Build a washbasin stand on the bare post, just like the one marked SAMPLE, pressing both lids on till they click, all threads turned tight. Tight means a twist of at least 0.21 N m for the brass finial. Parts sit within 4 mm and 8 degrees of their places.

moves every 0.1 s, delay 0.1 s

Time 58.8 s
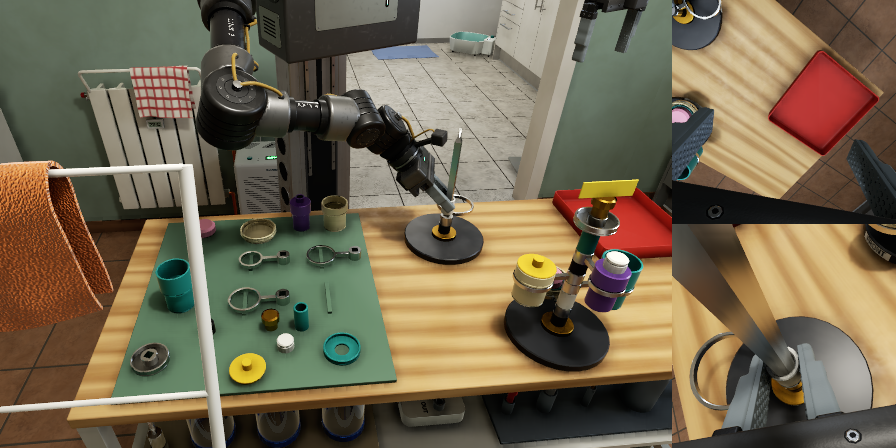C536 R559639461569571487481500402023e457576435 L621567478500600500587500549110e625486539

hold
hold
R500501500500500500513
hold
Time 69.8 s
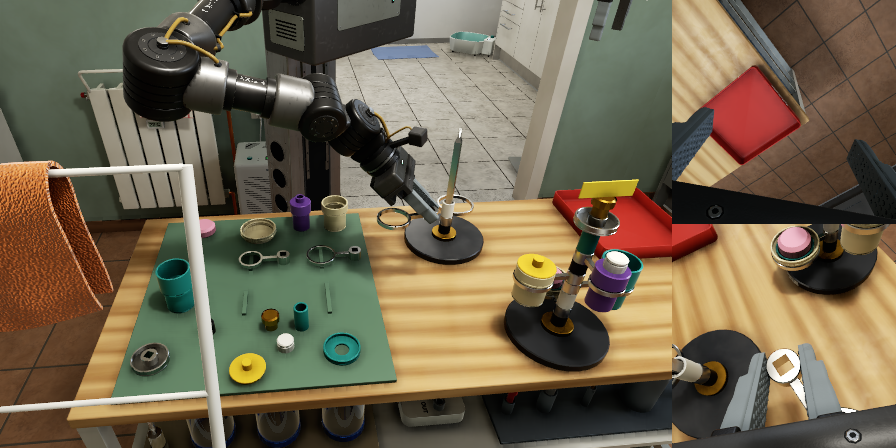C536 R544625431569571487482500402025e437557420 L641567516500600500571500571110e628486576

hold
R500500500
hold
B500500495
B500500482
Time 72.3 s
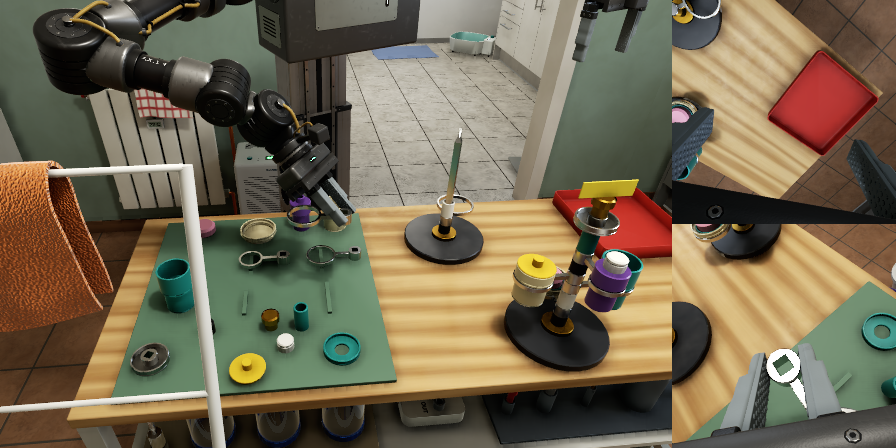C536 R504620423563571469457500410025e399555442 L621567478500600500587500549110e625486540

hold
B500500501
B500500510
R500499501 B500500527
R502499501 L501500502 B500500546
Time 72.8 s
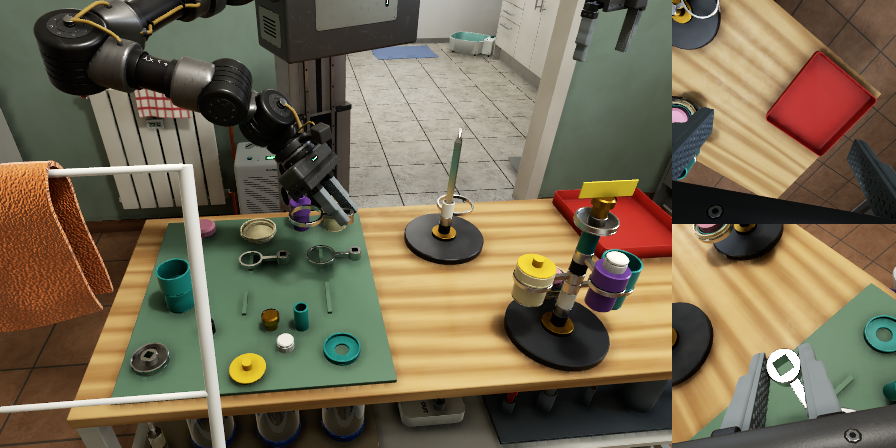C536 R505620423564571470457500410025e400555441 L622567479500600500587500549110e625486541

B500500559
L504501503 B500500564
B500500562
B500500552
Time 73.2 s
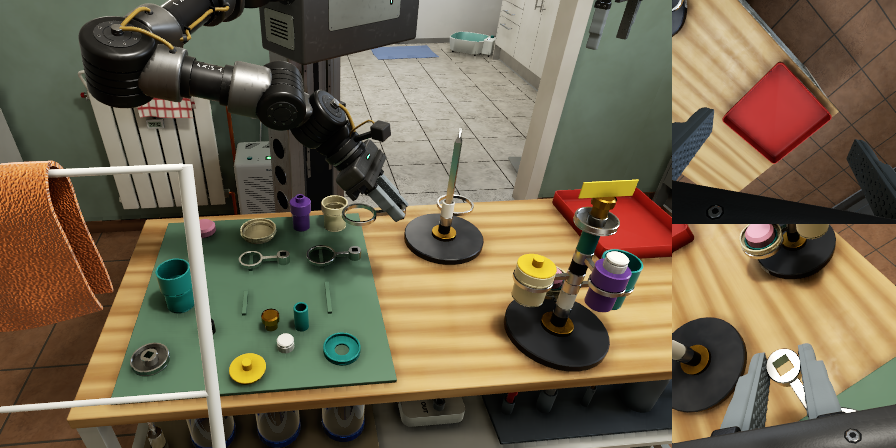C536 R532620427568571482474500403025e421555427 L637567503500600500577500564110e628486561

B500500537
L497499498 B500500517
R498500499
L498499497
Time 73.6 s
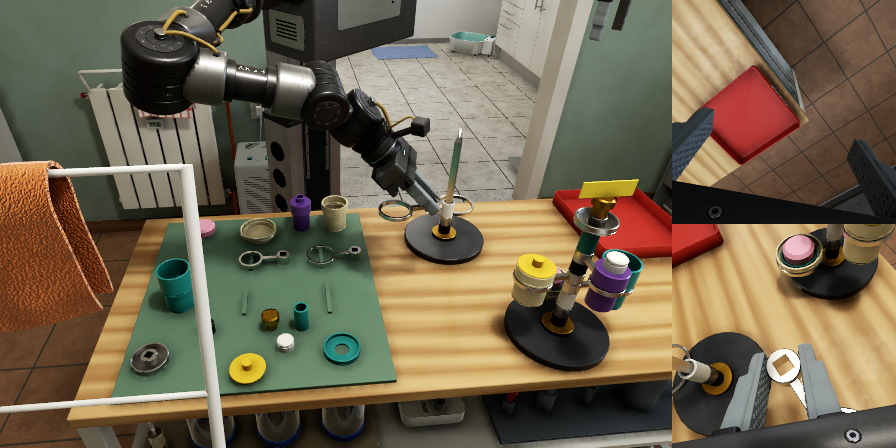C536 R544620431569571488483499402025e437555420 L642567516500600500571500571110e628486577

hold
L500500500
hold
hold
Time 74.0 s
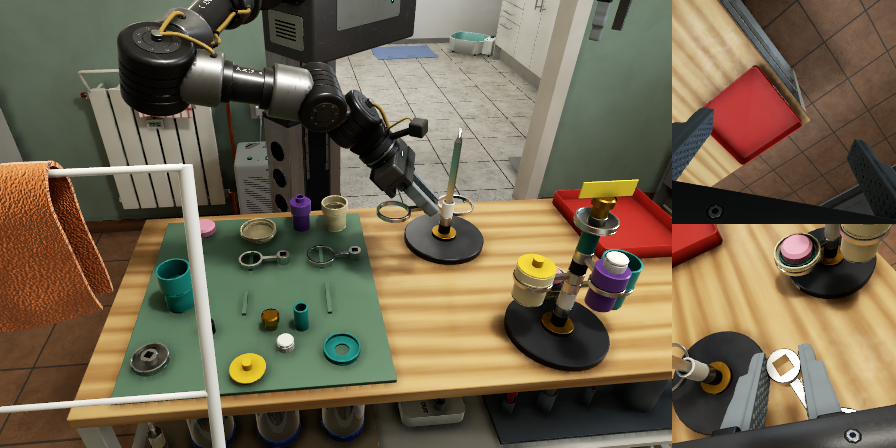C536 R544620431569571488483500402025e437555420 L641567515500600500571500571110e628486576

hold
hold
R498499498500505501500
R498498496500511502500
R497497495501516503500
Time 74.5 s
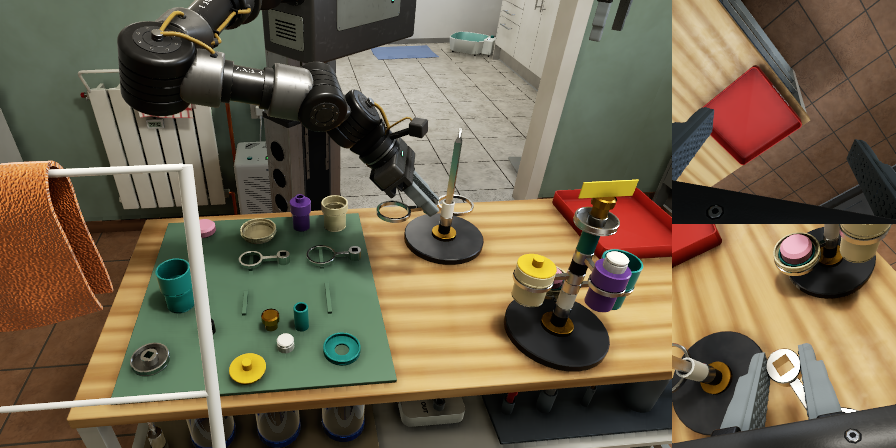C536 R543620430569571486481500402025e437555420 L641567515500600500571500571110e628486576

R496496495501518503500
R495496494501520503500
R494496495501521503500
R494496495502522504500
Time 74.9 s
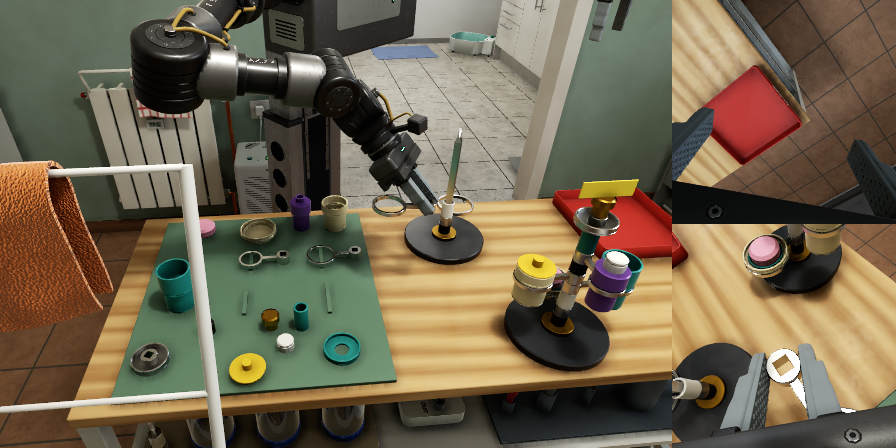C536 R542619429563574475462500407025e443553418 L641567515500600500571500571110e628486576

R494496496502522504500
R494496496502522504500e559472494
R494496497502522503500e564462498
R493495497502523503500e569455503
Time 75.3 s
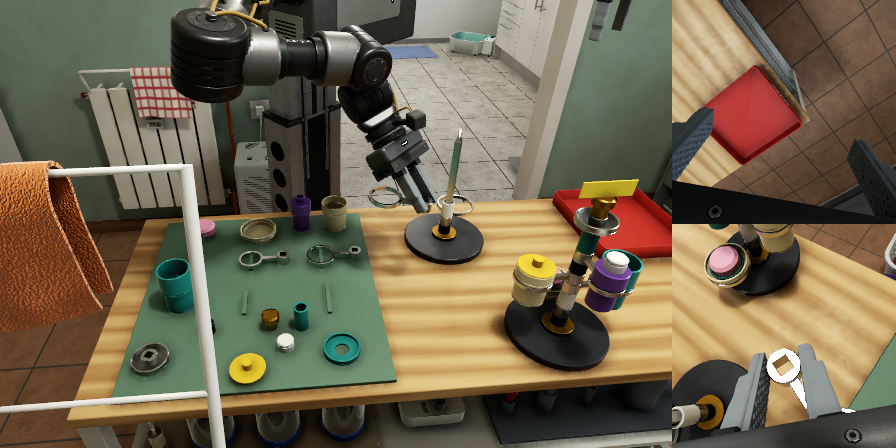C536 R539618427549577459436501424025e459547416 L641567515500600500571500571110e628486576

R492495497502523503500e569453509
R491494498502523503500e565454515
R491494499502523503500e560456520
R491495500502523503500e551459521
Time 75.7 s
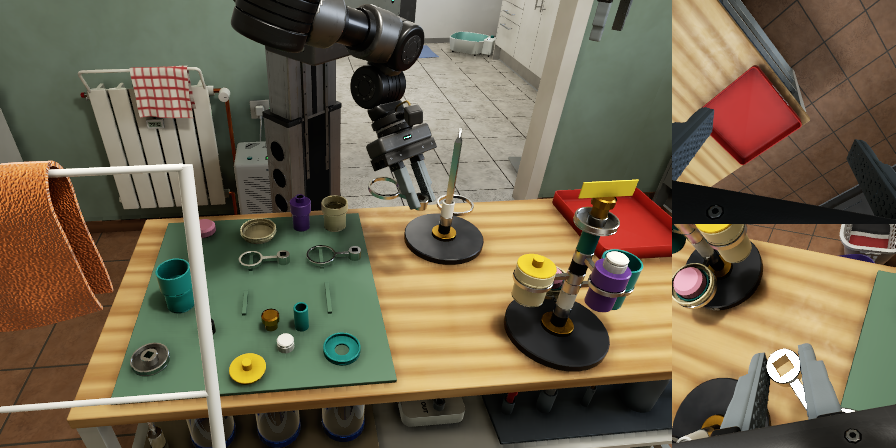C536 R537616426534579450416501445025e483531418 L641567515500600500571500571110e628486576

R491495501502523503500e547461524
R491495502503522502500e539464525
R491495503503522502500e533467525
R491495504503522501500e524476520
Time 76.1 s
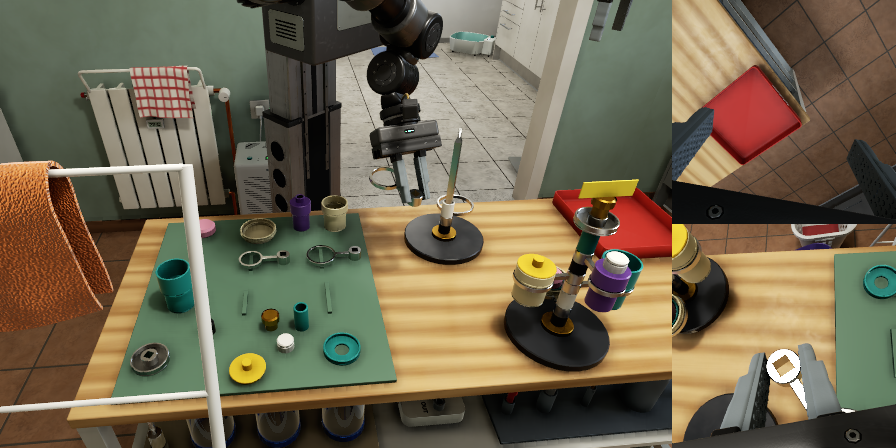C536 R534614427516582445404500472025e501516427 L641567515500600500571500571110e628486576

R491495505503523501500e517486514
R491494506503522500500e513488512
R491494506503522500500e513484515
R492494506502522500500e511484513
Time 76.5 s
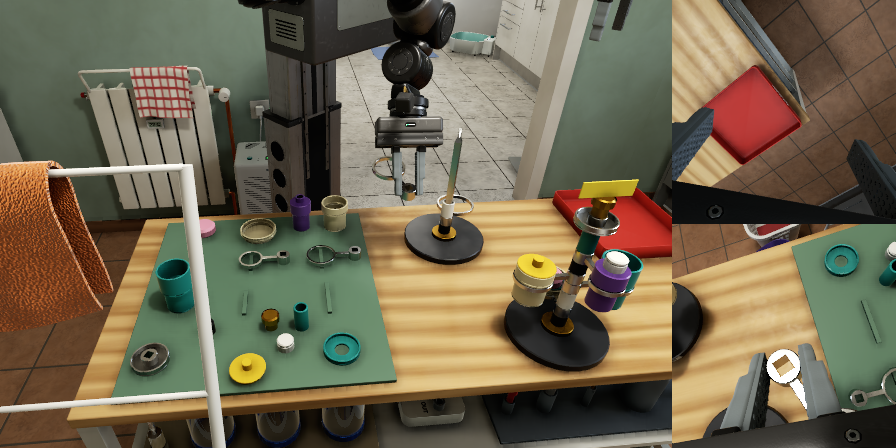C536 R530612429500584446400500501025e509509433 L641567515500600500571500571110e628486576

R492495508503522500500e507490509
R492494508502522500500e503494504
R492495508502521500500e502496503
R492495508502522499500e501496503
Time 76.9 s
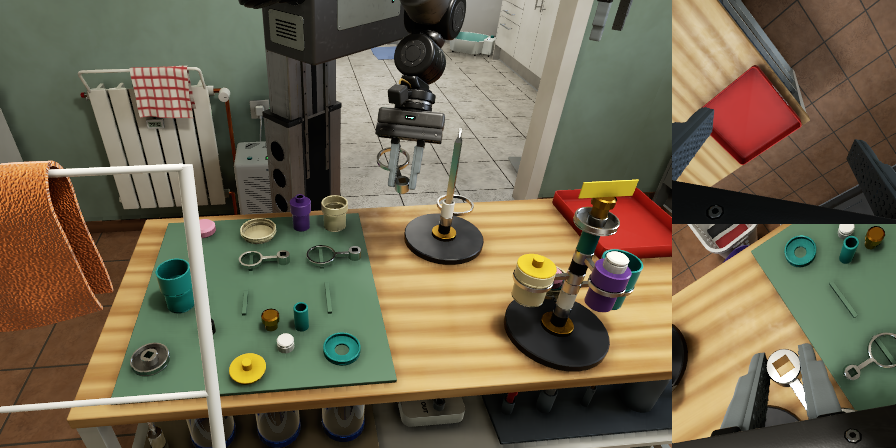C536 R527610431485586451405500530025e512505437 L641567515500600500571500571110e628486576

R492494509502522499500
R492494510501522499500
R493494510501522500500
R493494511501522500500e500496502
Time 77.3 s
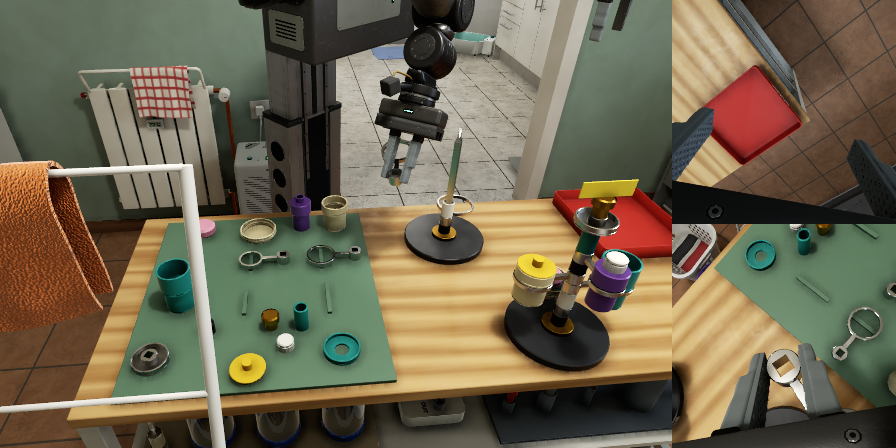C536 R525608434474587458415500553025e512503438 L641567515500600500571500571110e628486576

R493494510501522499500e500489506
R493494510501522499500e499488505
R494493511501522499500
R494493511501522500500
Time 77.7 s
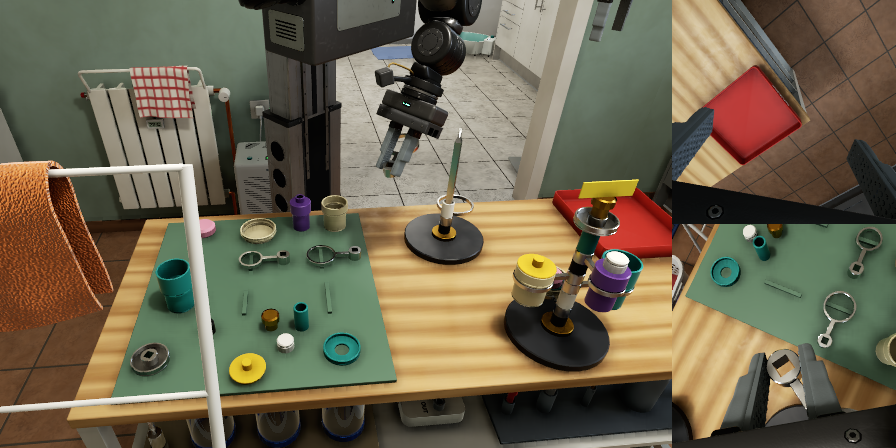C536 R522606438463588469437501578025e512500439 L641567515500600500571500571110e628486576

R494494510500522500500
R495494510500522500500
R495494511500522500500
R496494510500522501500
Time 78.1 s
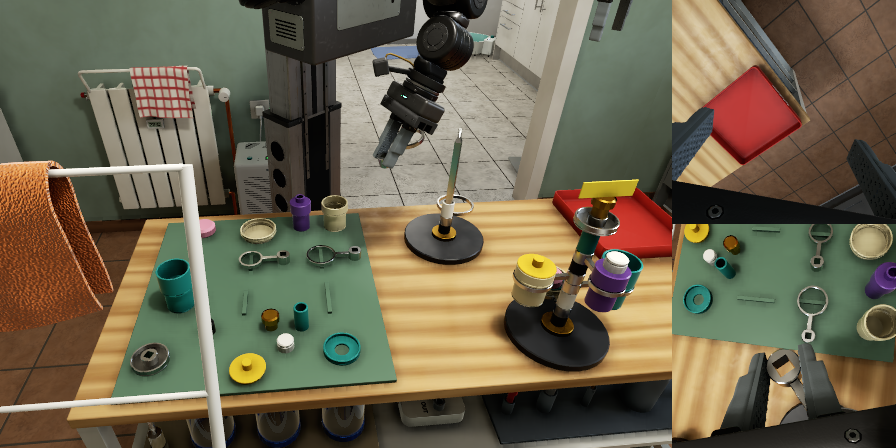C536 R520603442457588480459501591025e510500438 L641567515500600500571500571110e628486576

R496494510500521501500
R497494509500522501500e492501495
R497493509500522501500e491499495
R498493508500522502500e492500495
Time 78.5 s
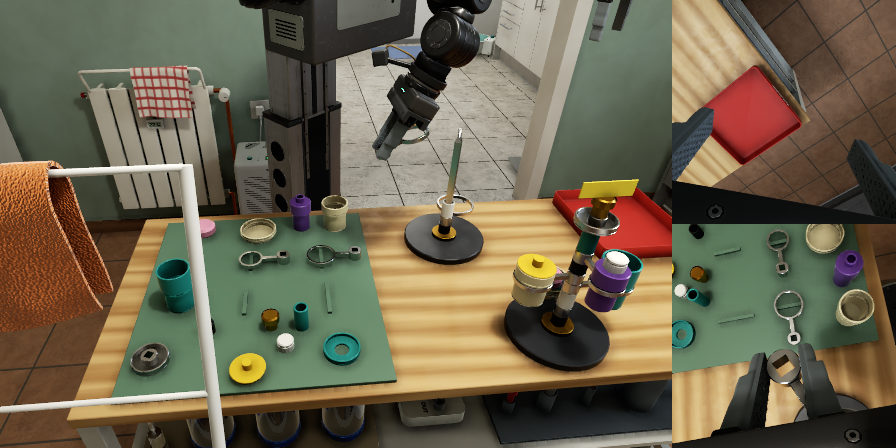C536 R518601446452587495490501600025e507500436 L641567515500600500571500571110e628486576

R499493507501522502500e491502494
R499494506501522503500
R500494505501521503500
R501494504501521503500
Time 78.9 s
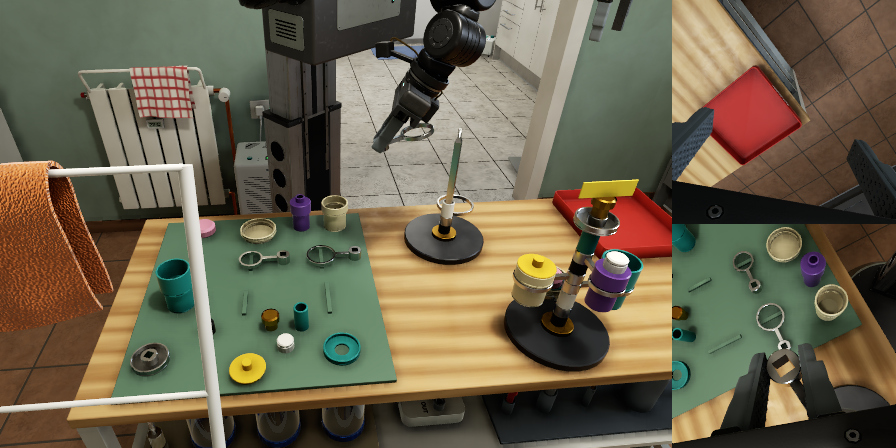C536 R518598449450586510520500598025e503501433 L641567515500600500571500571110e628486576

R502494503501521503500
R503494502502521503500e491502495
R504493501502522504500e493497498
R506493499502522504500e493497498
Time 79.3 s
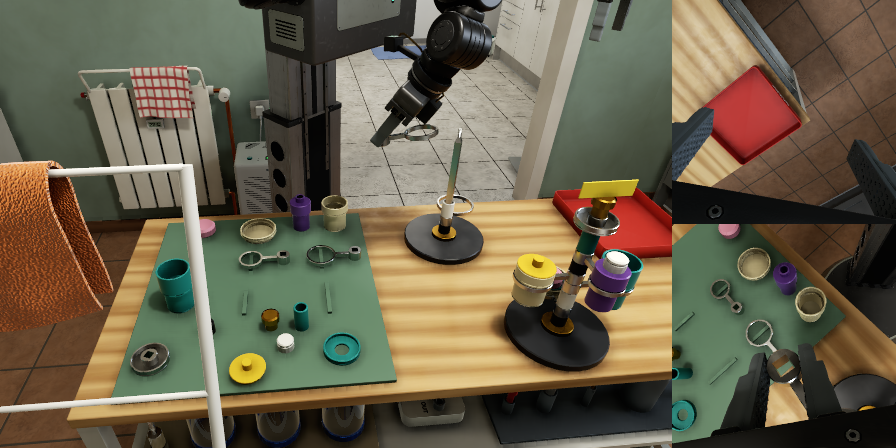C536 R518596450451584525546500589025e500503431 L641567515500600500571500571110e628486576

R506493497503521504500e494502496
R507494495504521504500
R508494493504521504500
R510494491505521504500
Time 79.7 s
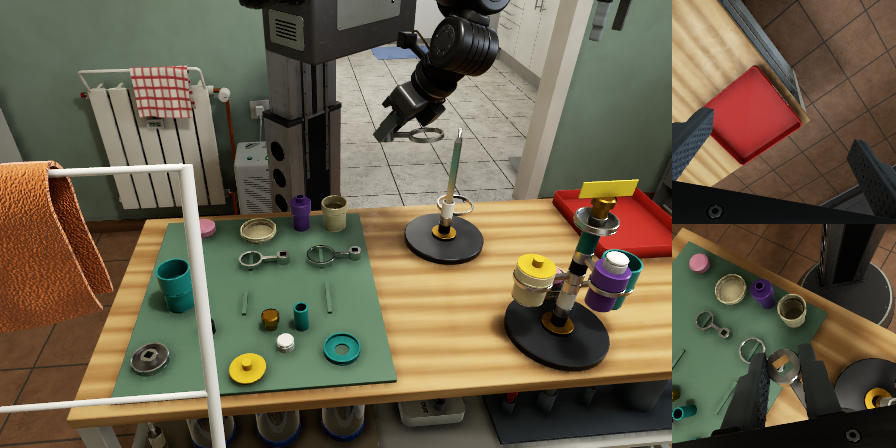C536 R521593450456580542570500572025e497503430 L641567515500600500571500571110e628486576

R511495490505521503500
R511495489505519503500
R511495488505517503500
R509496489505514502500
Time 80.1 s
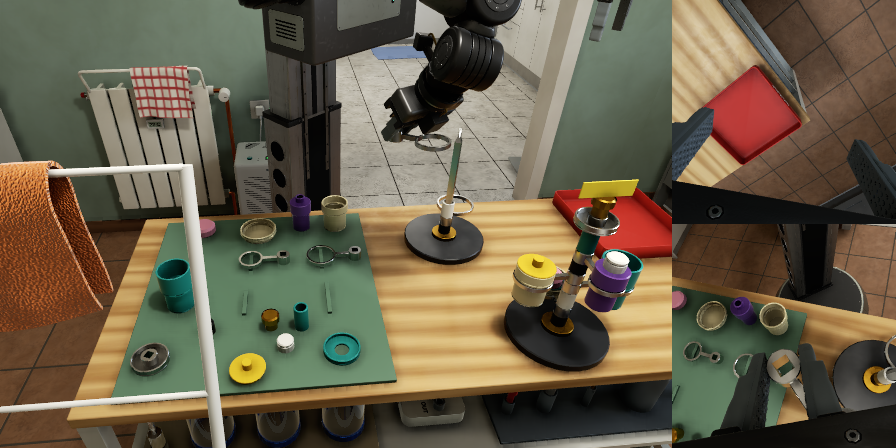C536 R525591446467575558587500550025e495507427 L641567515500600500571500571110e628486576

R508497491504511502500
R504498495502506501500
R502499498
hold
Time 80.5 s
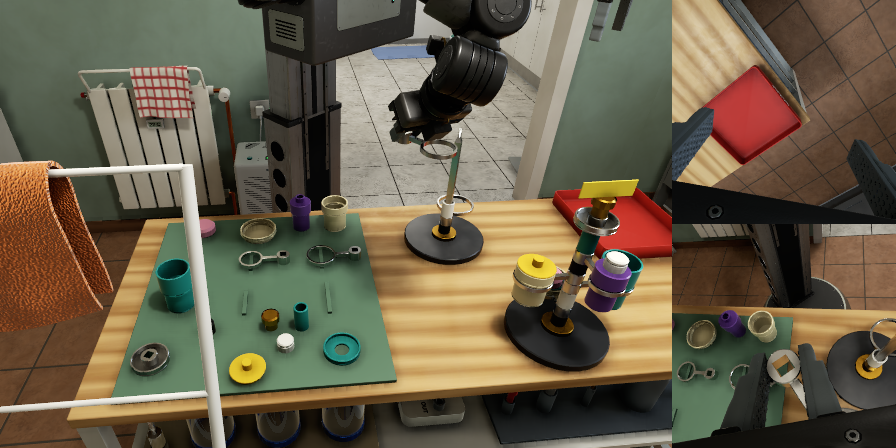C536 R528590442474571566593500536025e497509427 L641567515500600500571500571110e628486576

hold
hold
hold
B500500501
B500500510
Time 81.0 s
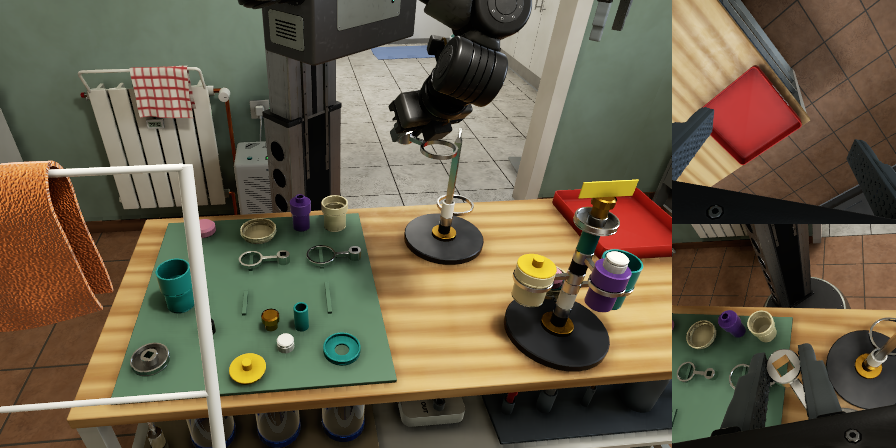C536 R528590442474571566593500536025e497509427 L641567515500600500571500571110e628486576

B500500527
L501500502 B500500546
R503499503 B500500559
L503501505 B500500565
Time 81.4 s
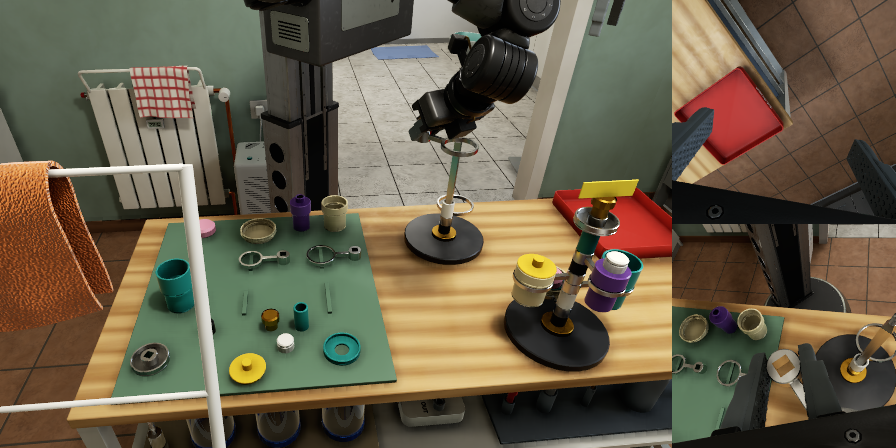C536 R539590445469571564589500545025e507509427 L645567528500600500564500577110e627486585

B500500563
B500500555
B500500538
L498498497 B500500519
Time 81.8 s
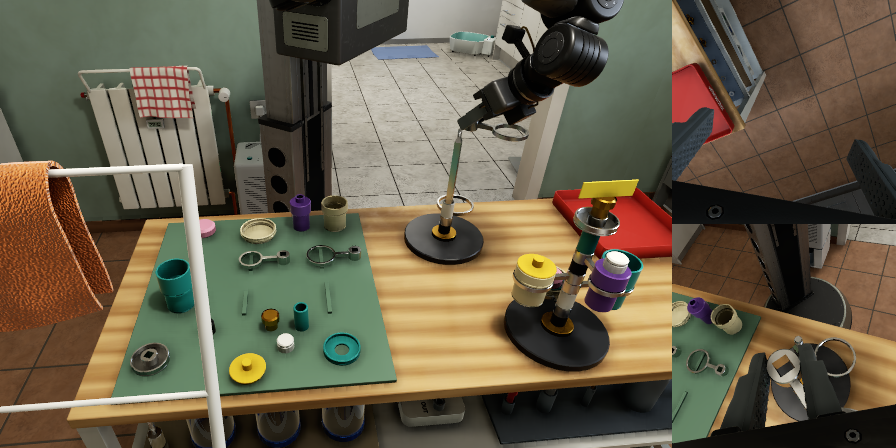C536 R560590455458571557580501559025e532509432 L650568556500600500550500586110e623486609

R498500497 L498499496
hold
L499500498
hold
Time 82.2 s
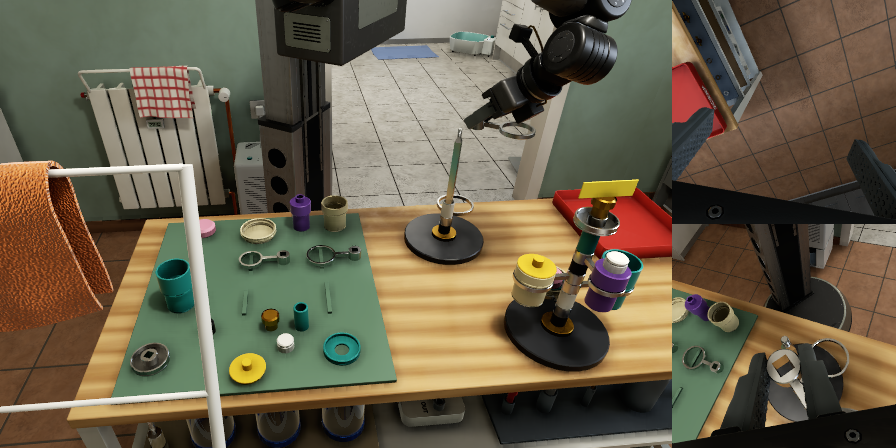C536 R562590456457571556579500561025e536509433 L650567558500600500549500587110e621486613

hold
R500500501
hold
hold
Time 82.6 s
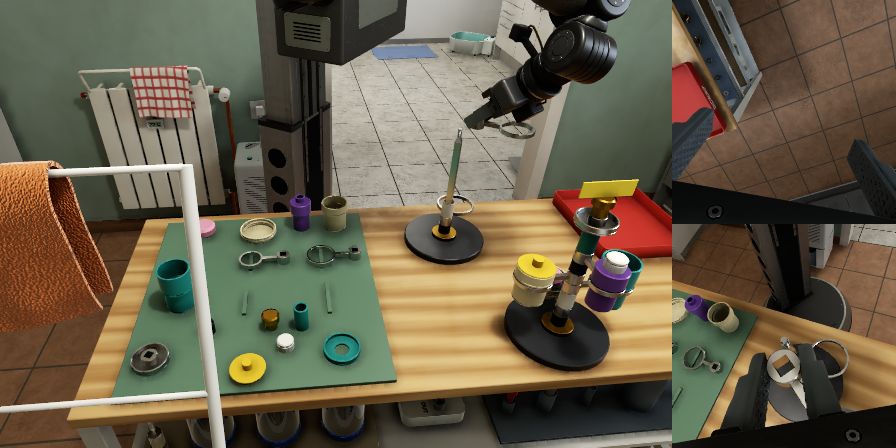C536 R562590456457571556579500561025e536509433 L650567558500600500549500587110e621486612

hold
L500500500
hold
R497500504
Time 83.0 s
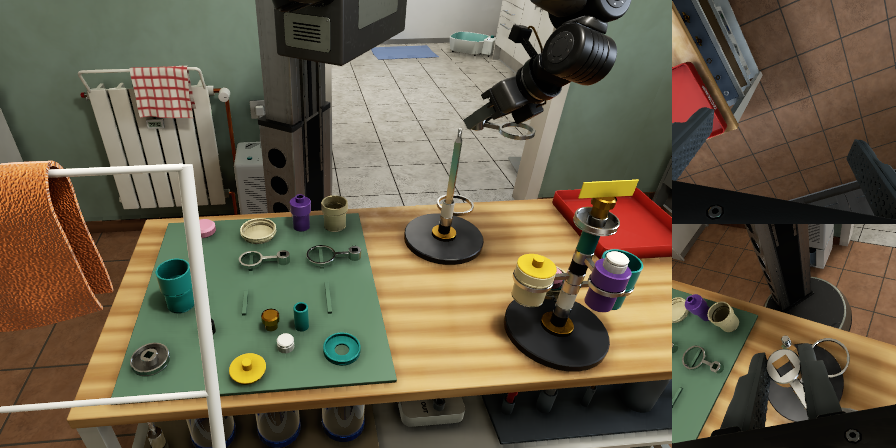C536 R562590456457571556579500561025e536509433 L650567558500600500549500587110e621486612

R493500509
R490500513e485501488
R490501514
R491502513
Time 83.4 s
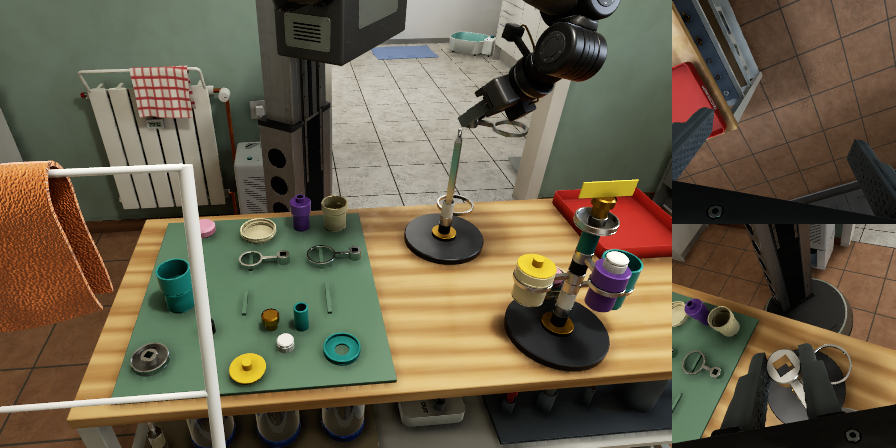C536 R559590459457571556579500561025e533510430 L650567558500600500549500587110e621486612

R493504511
R495509507
R498514503
R499519500
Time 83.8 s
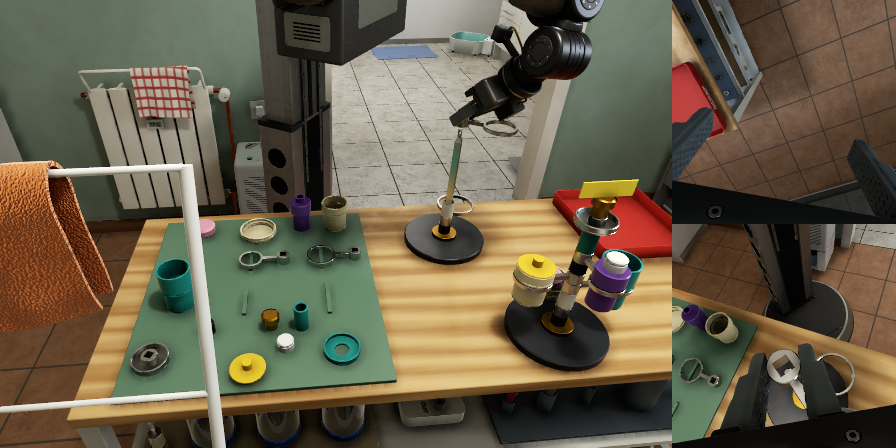C536 R557593463457571556579500561025e529512427 L650567558500600500549500587110e621486612

R500520500
R500522500
R500524501
R500530501
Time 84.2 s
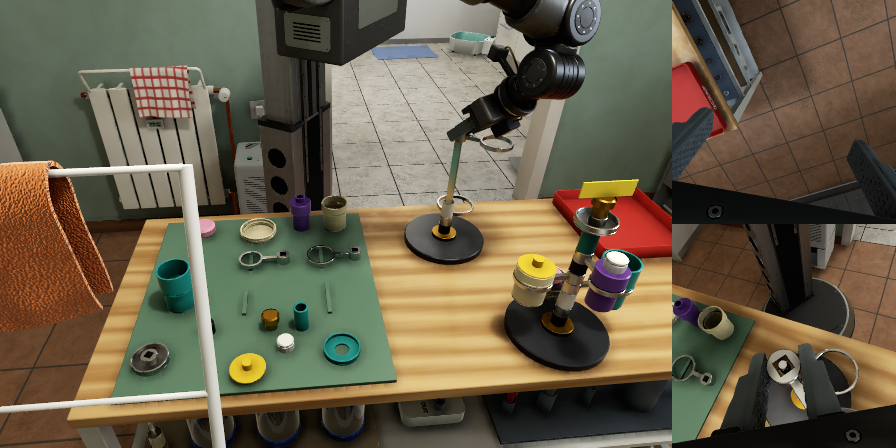C536 R557601463457570556579500561025e530518426 L650567558500600500549500587110e621486612

R500537500
R500544500
R500549500
R500547500
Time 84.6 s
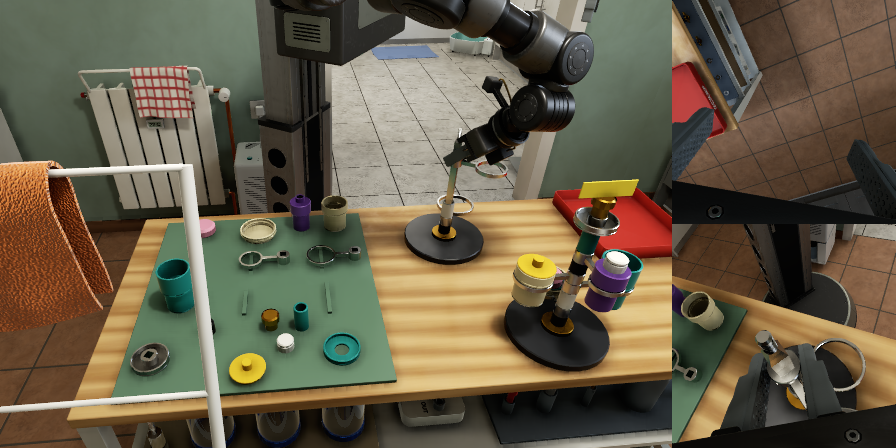C536 R557615463457570556579500561025e533527426 L650567558500600500549500587110e621486612

R500541501e505535504
R500532500e504528503
R500524500e503520503
R500517501e503512503
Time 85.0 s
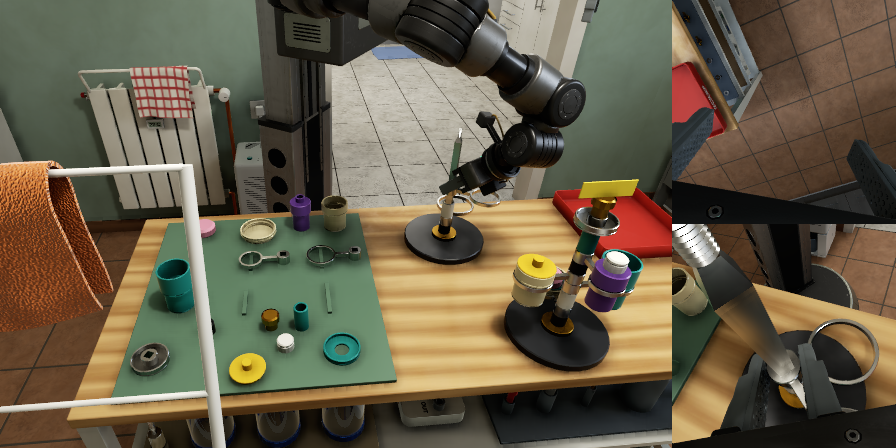C536 R557629463457570556579500561025e536540427 L650567558500600500549500587110e621486612

R500513501
R500508501
hold
hold
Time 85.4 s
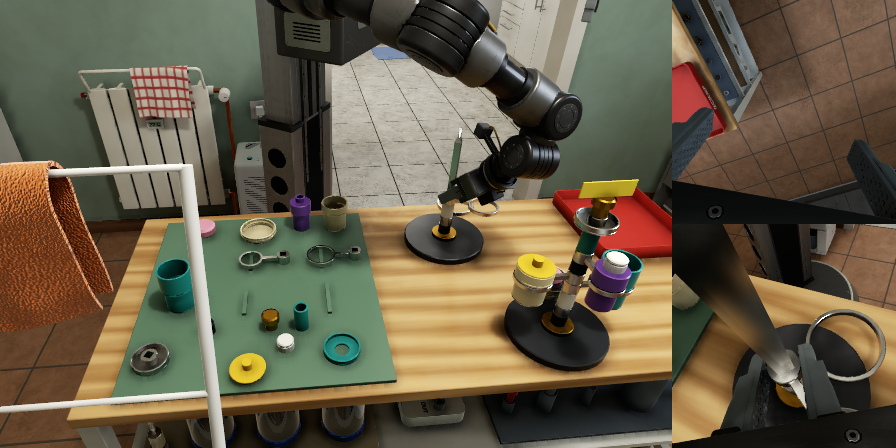C536 R557635463457571556579500561025e537544428 L650567558500600500549500587110e621486612

R500501500500501500511
hold
hold
hold
R501497498
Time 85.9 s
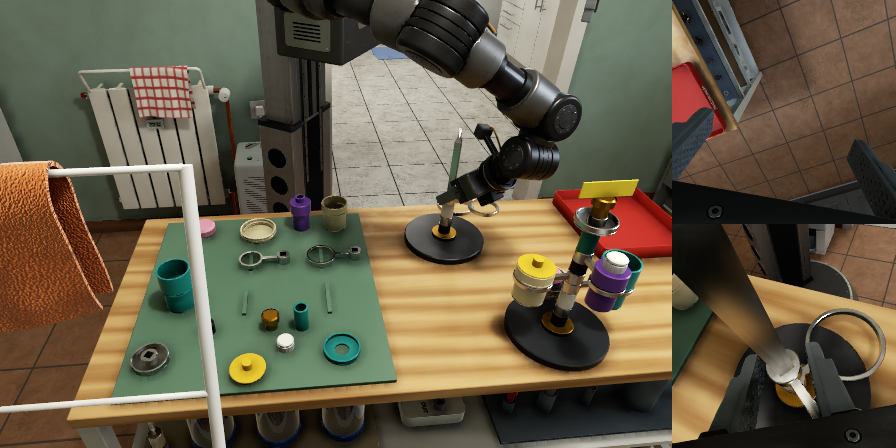C536 R557635463457571556580500560036e537544428 L650567558500600500549500587110e621486612

R505490493
R509481488500499499500
R509472486499496499500
R505467484499493499500
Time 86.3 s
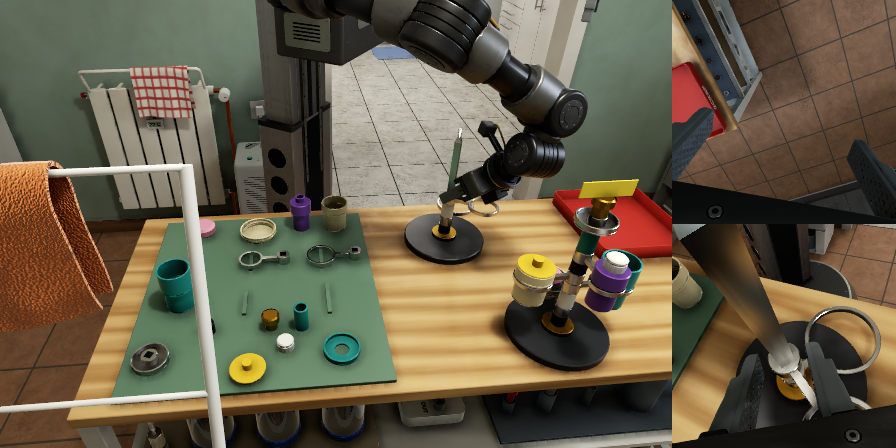C536 R558632460457571556580500560036e538542429 L650567558500600500549500587110e621486612

R499462478498489498500
R492465472497487498500
R483474466497487498500e501467505
R474489463497487498511e494475499
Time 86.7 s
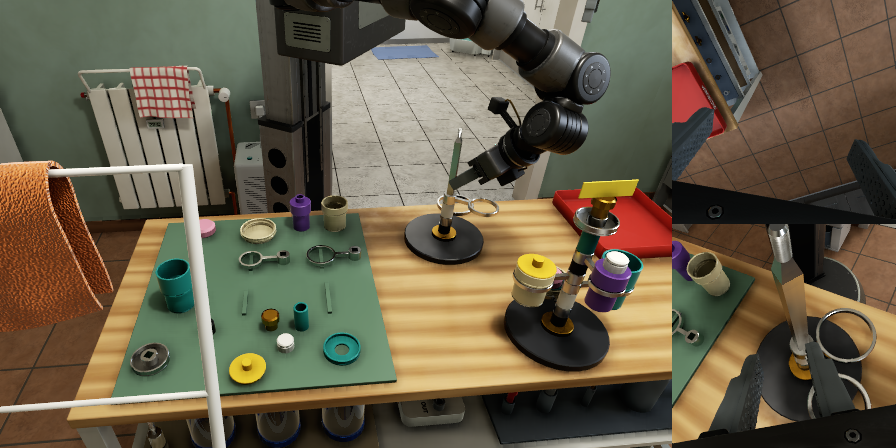C536 R559618452453573549572499570036e540530431 L650567558500600500549500587110e621486612

R464504463498486497500e485487490
R456518468498484497500
R450529477497483496500
R449535488497483496500e468514476
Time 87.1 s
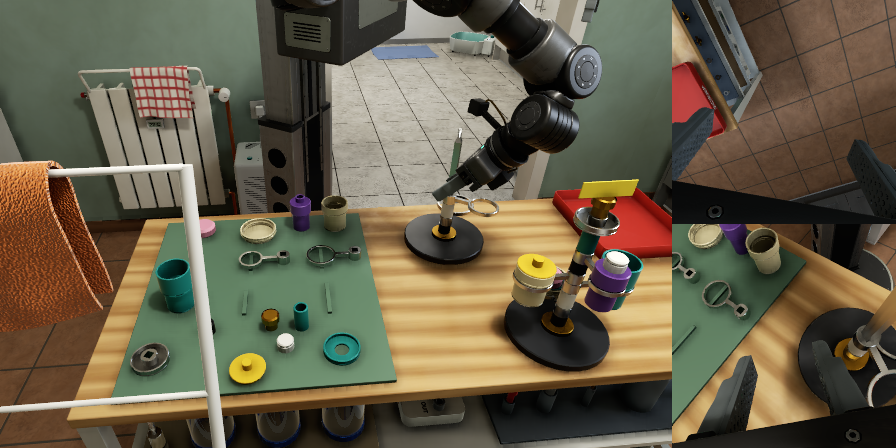C536 R546618439448576538558499582047e535524428 L650567558500600500549500587110e621486612

R449538497497483496500e465519475
R451539505498483496500e467527478
R453539511498483495500e469527481
R456536515498484495500e472530485 Le500499500
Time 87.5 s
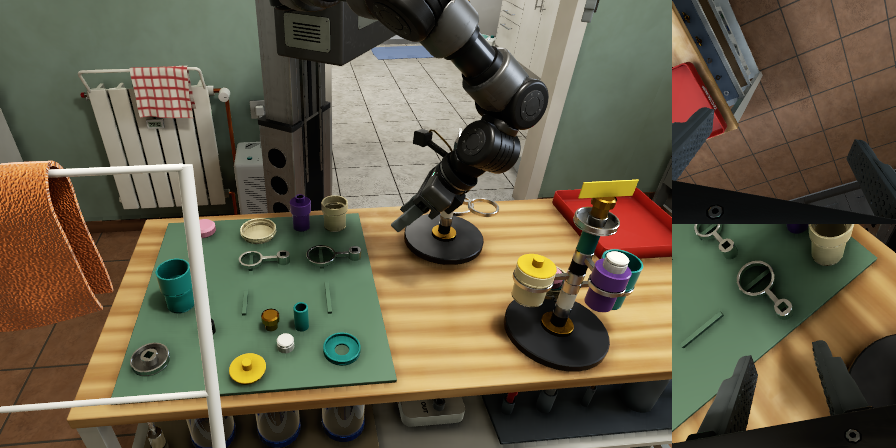C536 R527632437445580523538500593047e523531420 L650567558500600500549500587110e621486612

R462533517499486496500e480530490
R469528517499488496500
R477523514499490497500
R485515511500493498500
